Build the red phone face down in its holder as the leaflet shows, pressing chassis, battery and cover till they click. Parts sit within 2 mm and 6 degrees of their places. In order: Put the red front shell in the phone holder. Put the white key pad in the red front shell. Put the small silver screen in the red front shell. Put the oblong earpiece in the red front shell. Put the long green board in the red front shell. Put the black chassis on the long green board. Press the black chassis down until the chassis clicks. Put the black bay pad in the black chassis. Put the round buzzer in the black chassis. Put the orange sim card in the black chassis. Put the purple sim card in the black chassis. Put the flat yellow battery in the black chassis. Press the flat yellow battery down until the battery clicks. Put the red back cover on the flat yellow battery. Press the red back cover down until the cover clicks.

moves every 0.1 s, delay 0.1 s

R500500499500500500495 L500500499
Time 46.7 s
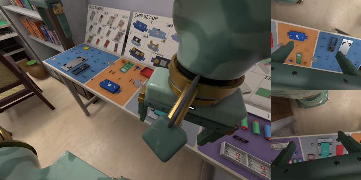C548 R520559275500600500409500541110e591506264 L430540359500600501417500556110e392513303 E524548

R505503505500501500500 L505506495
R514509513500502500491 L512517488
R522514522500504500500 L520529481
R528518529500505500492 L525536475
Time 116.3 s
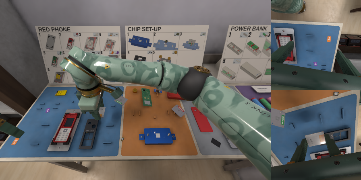C548 R466596306495600501500501400046e543552302 L399585283500600500401500517110e366548223 E500548

B495546500
B496543499
B496539499
B497535500
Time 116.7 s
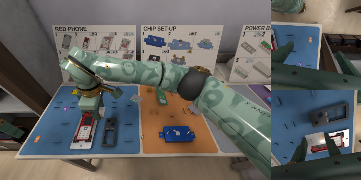C548 R467596306496600501500501400046e543552302 L399585283500600500401501517110e365548223 E500548

B497529500
B498523500
B498517500
B499511500
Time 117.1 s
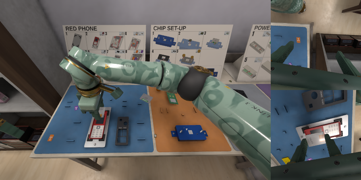C548 R467596306496600501500501400046e541552302 L399585283501600500401501517110e364548222 E500548

hold
hold
hold
hold
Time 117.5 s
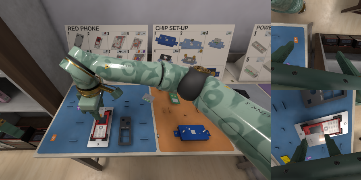C548 R466596306495600501500501400046e540552302 L399585283500600500401500517110e363548222 E500548

hold
R498510499
R497519499
R498521499
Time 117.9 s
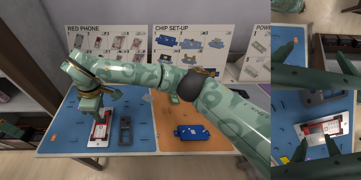C548 R466599306496600501500501400046e540553301 L399585283500600500401500517110e363548222 E500548

R500517500
R501509500
hold
hold
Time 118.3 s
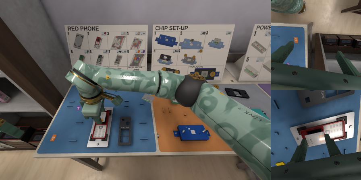C548 R466605306496600501500501400046e540557300 L399585283500600500401500517110e363548222 E500548

R500507500500500499500
R500514500
R500514500500500499500
R501509500
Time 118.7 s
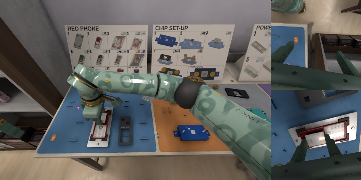C548 R466609306497600501500501400046e539559300 L399585283500600500401500517110e363548222 E500548

R501504500
hold
hold
R500500499500500500503
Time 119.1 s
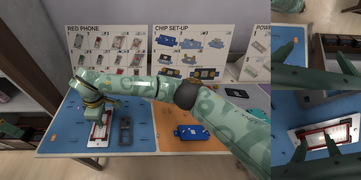C548 R466611306497600501500501400046e539560299 L399585283500600500401500517110e363548222 E500548

hold
R500499499
R500493500
R500488500
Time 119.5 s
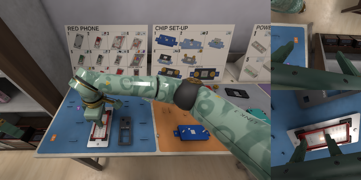C548 R466610306497600501500501400049e539560299 L399585283500600500401500517110e363548222 E500548

R500486499
R500487499
R500491500
hold
